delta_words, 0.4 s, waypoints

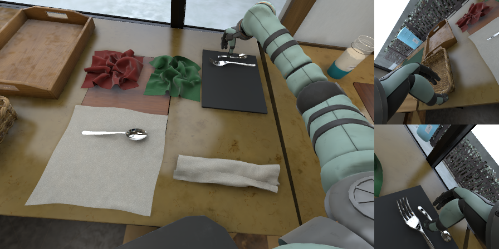R 197 448 617, 0 100 0, -25 0 97, 39, tips 13 11 104, 18 63 105, 3 62 105. L -438 355 67, 0 100 0, 39 0 -92, 34, tips 13 -16 104, 18 -63 105, 3 -62 105. Base. Head -23 46. Camera 498, 8 85 51, 100 -10 0

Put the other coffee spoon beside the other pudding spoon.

R right 0 close 15t500510499i500490499m500492499 L left 1 tipaway 0 close 1t500499500i500501500m500500500 B500500500 E505501
